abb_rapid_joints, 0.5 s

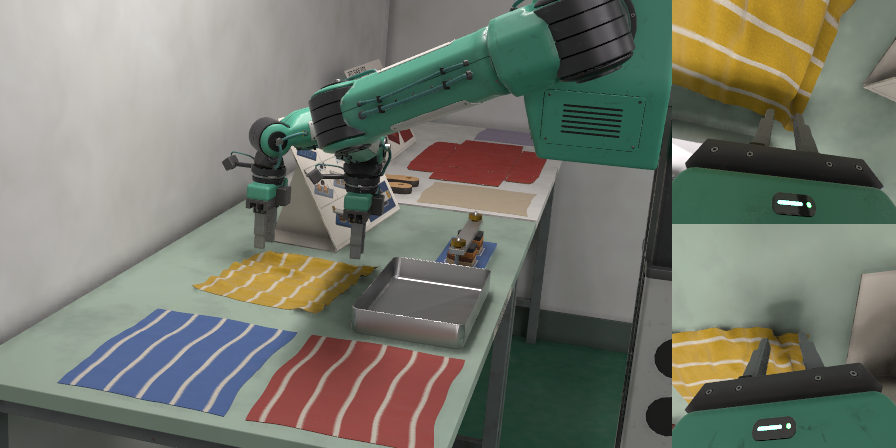R joints 56 35 -77 73 -115 75 41, 653 -255 39, 1 1 -100, -5 -100 -1, 43. L joints 65 -17 -104 63 -110 74 -90, 458 -239 47, 0 -1 -100, 7 -100 1, 29. Torso joints 771. Base. Camera 57 1608 614, 23 -94 -26, -97 -25 6
T_ROB_R: MoveAbsJ [56.5,34.8,-76.8,73.5,-114.8,75.3,41.5], vmax, fine, tool0;
T_ROB_R: g_MoveTo 42.6;
T_ROB_L: MoveAbsJ [64.6,-16.6,-103.9,63.4,-109.9,73.6,-90.1], vmax, fine, tool0;
T_ROB_L: g_MoveTo 28.8;
Set_torso [771.2];
Set_base [0.0,0.0,0.0];

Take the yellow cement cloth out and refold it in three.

T_ROB_R: MoveAbsJ [56.5,34.8,-76.8,73.5,-114.8,75.2,41.4], vmax, fine, tool0;
T_ROB_L: MoveAbsJ [68.6,-4.0,-104.1,77.3,-108.8,73.5,-93.9], vmax, fine, tool0;
T_ROB_L: g_MoveTo 20.8;
Set_base [0.0,0.1,0.0];
